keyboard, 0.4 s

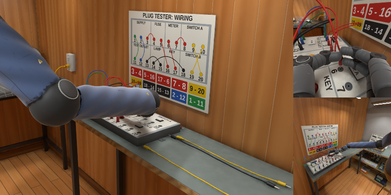R -61 451 1365, -25 23 94, 97 0 25, 0, tips 0 -13 158, 15 4 160, -15 11 161. Base. Camera 546, 0 30 95, 100 -1 0

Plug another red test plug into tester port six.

> d1 f1 s3 l1
